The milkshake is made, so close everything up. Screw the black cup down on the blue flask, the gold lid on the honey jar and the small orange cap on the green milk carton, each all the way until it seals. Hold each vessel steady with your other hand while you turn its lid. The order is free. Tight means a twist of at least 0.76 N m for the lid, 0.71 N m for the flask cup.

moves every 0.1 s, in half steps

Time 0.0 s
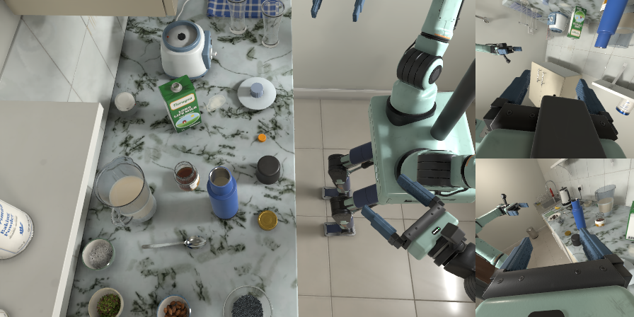C566 R557683428467517407409523536094e651682483 L570684311440519577421501438094e663678314

hold
R497502500
R490506496504504499500
R478516491513508496500
R459528483523514495500
R438544479531522492500
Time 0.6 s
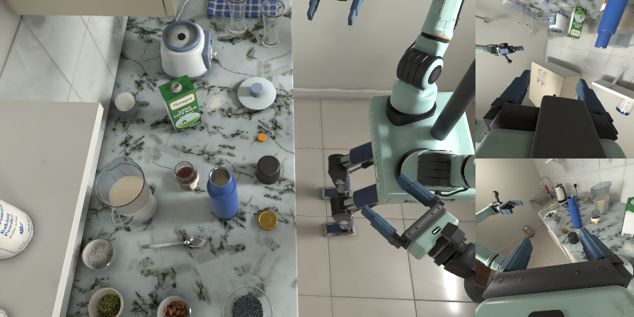C566 R554686427464524410411522541094e650681482 L570684311440519577421501438094e663678314

R417558474541528491500
R397574476547534491500e452456438
R379586477553538491500e437454431
R363598481555540494500e421458426
R350606482555540500500e404466428
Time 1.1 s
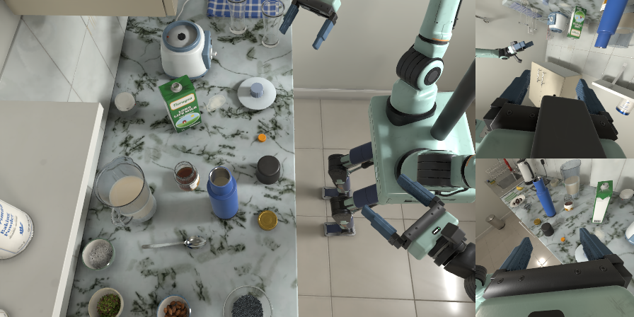C566 R534700423448551431424510564094e641673471 L570684311440519577421501438094e663678314

R343612483552538506500e390478434
R339614482546536511500
R338614478535530516500
R339610471524524522500e361524472
R347604464511518526500e362540488
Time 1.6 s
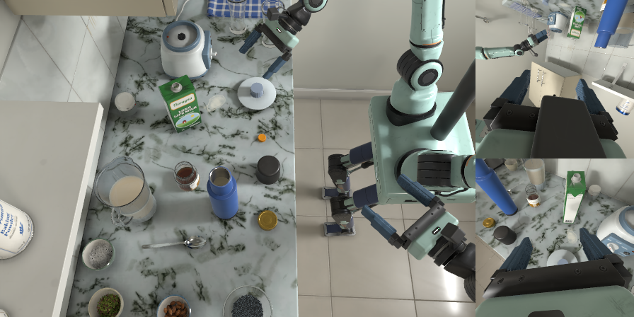C566 R504721419433562459439486578094e618671461 L570684311440519577421501438094e663678314

R357592462499514528500e365556507
R369578461485510531500e375568525
R385556463474508533500
R402534469464506534500
R417514482458506534500e422586555
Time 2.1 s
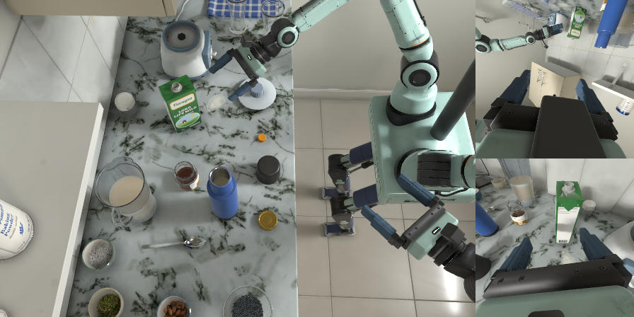C566 R481734412420543457447484583094e595683464 L570684311440519577421501438094e663678314

R431496497455508534500e439584558
R445482506455508531500e453578555
R459474512458506529500e465570553
R467472518465506525500e476558545
R477476519473504521500e484546535
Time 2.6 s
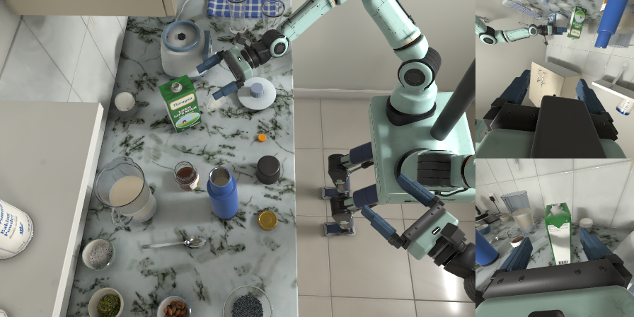C566 R472731413413516454453496588094e586697474 L569684311440519577421501438094e663678314

R487482515480502514500
hold
hold
hold
R499500501
hold
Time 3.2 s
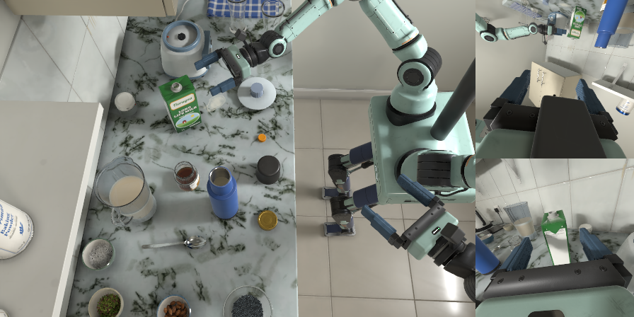C566 R471729415412509453453500588094e585701477 L570684311440519577421501438094e663678314

hold
hold
L496506501499500499500
L486518508492504497500
L471540519482508492500e478496491
L455566531471514489500e465494484
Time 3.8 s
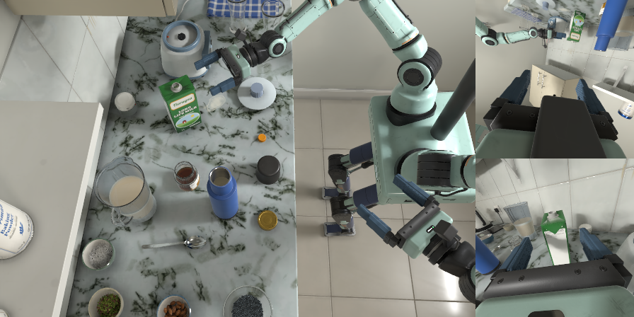C566 R471729415412509453453500588094e585701477 L567687313442524578420499440094e661677313

L442592544458518485500e451492480
L432616553445526483500e437490480
L426636562431534486500e420488482
L422650569418544489500e407486486
L423656573408554496500e397484493
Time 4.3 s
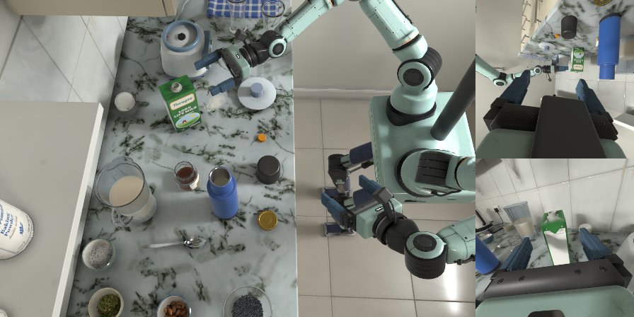C566 R471729415412509453453500588094e585701477 L556707322457553573411489456094e649675310

L422654574399564505500e391484504
L419644577394576516500e386484517
L414630581392586526500e385484530
L410608588393598536500e387486541
L404584599397606543500
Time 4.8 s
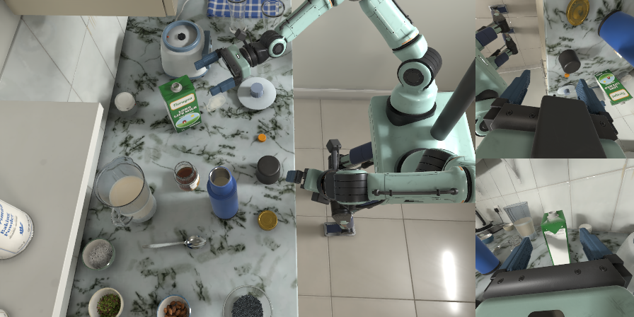C566 R471729415412509453453500588094e585701477 L539735338478591534408469525094e629672313

L402562618403612548500
L405542635410614553500
L417524651421614553500
L429512661431610552500
L445504663442602547500
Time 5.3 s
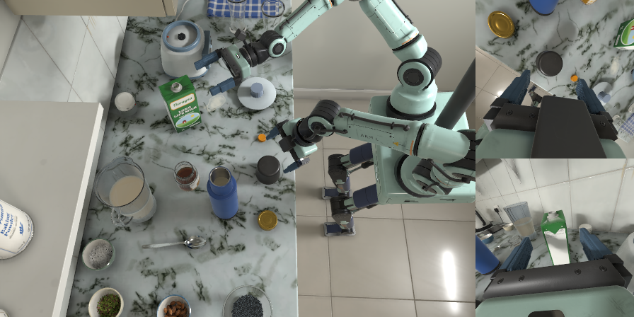C566 R471729415412509453453500588094e585701477 L523742363460591504463480590094e612671326

L462500655452592543500e463494568
L478498640461578534500
L489498613471562528500
L495498582480544519500
L499500548
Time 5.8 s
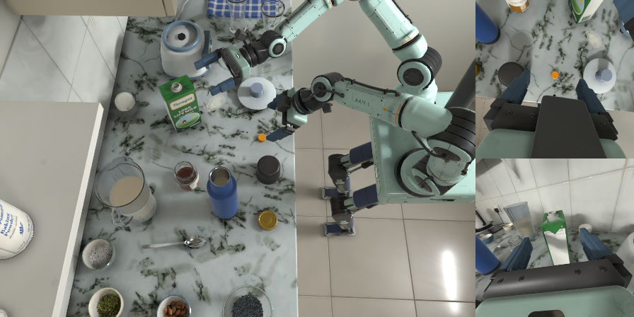C566 R471729415412509453453500588094e585701477 L519742385445583506507498600094e607670336

hold
hold
hold
hold
hold
L500508500500500500460
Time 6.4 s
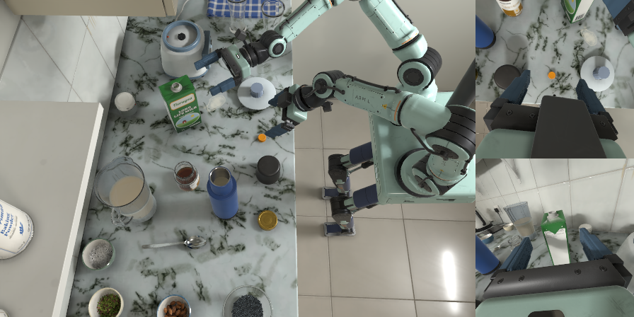C566 R471729415412509453453500588094e585701477 L519742388443582507512500599094e606670338

L500520500
L500540500
L500554500
L500562500
L500564500
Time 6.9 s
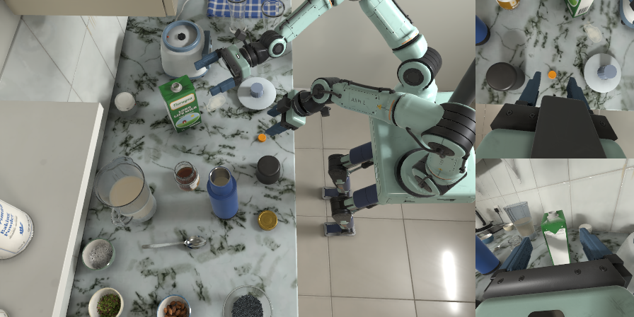C566 R471729415412509453453500588094e585701477 L519750388443582507512500599054e605670340

L500556500
L500546500
hold
L501516499
hold
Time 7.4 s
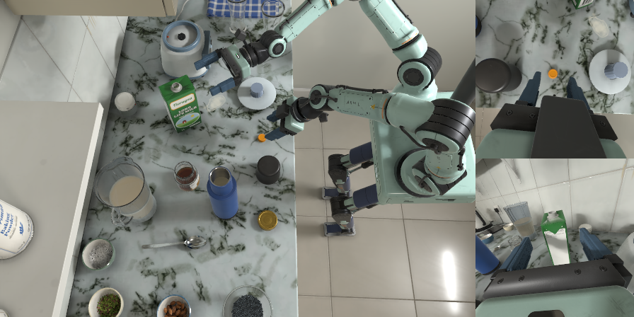C566 R471729415412509453453500588094e585701477 L519757388443582507512500599054e602671342

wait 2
L500500500
R499502499
R493504496
R485510490
R466518482e468536492
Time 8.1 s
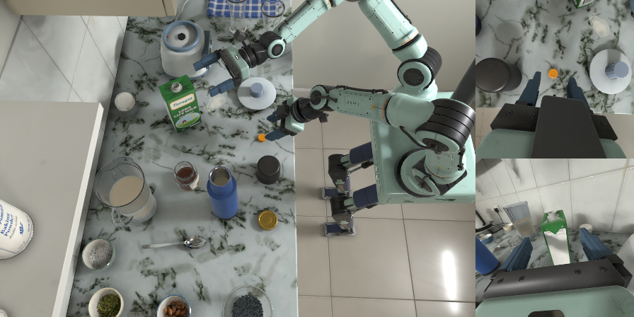C566 R469730414412509453453500588094e584702477 L519757388443582507512500599054e602671342

R451528475e454554486 L499502501
R434532466e441566476 L496508501
R426530460 L490518501
R420524457 L479536501
R422520458 L470554501
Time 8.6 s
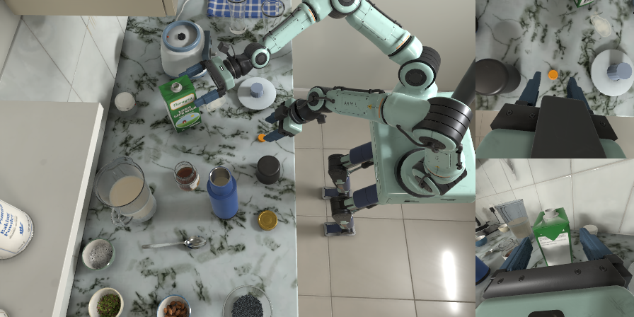C566 R457735408412509453453500588094e574712472 L518760388443582507512500599054e601671344

R427514461 L465566501
R439510467 L466566502
R453506473 L474552502
R466504482 L484536501
R479502490 L493520501
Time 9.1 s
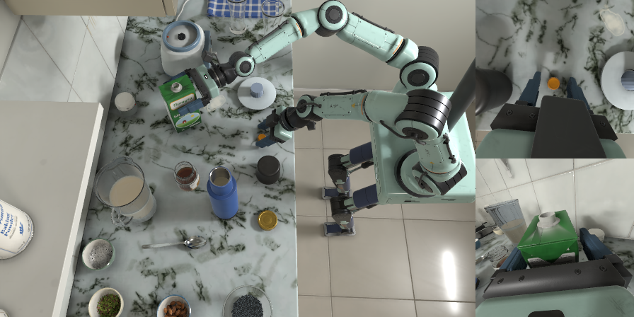C566 R447737402412509453453500588094e566721463 L513770389443582507512500599054e594675351

hold
hold
hold
hold
R500500500500500500462 L500500500500500500460
L500500500500500500460
